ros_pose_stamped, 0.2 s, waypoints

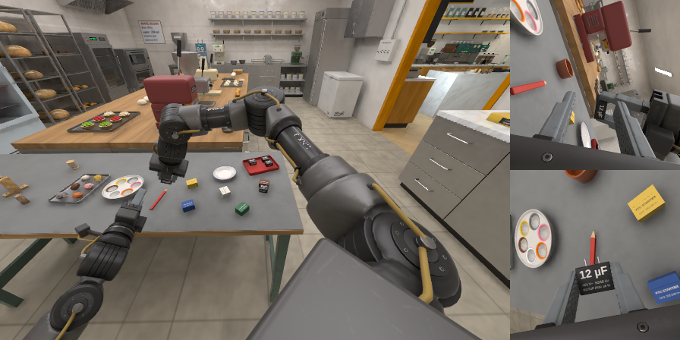R 709 -204 980, 56 7 -83, -53 -73 -42, 37. L 670 -96 978, 78 -63 0, -32 -39 87, 46. Camera 112 -63 1391, 56 -58 -59, -72 -69 0
right_pose: {position: {x: 0.7093, y: -0.2044, z: 0.9799}, orientation: {x: -0.894, y: 0.338, z: -0.259, w: 0.140}}
right_gripper: {position: 0.0367}
left_pose: {position: {x: 0.6700, y: -0.0957, z: 0.9781}, orientation: {x: 0.695, y: 0.128, z: 0.459, w: 0.538}}
left_gripper: {position: 0.0457}

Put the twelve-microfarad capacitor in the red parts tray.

right_pose: {position: {x: 0.6975, y: -0.2659, z: 0.9737}, orientation: {x: -0.907, y: 0.319, z: -0.251, w: 0.112}}
right_gripper: {position: 0.0267}
left_pose: {position: {x: 0.6803, y: -0.1041, z: 0.9788}, orientation: {x: 0.694, y: 0.127, z: 0.460, w: 0.539}}
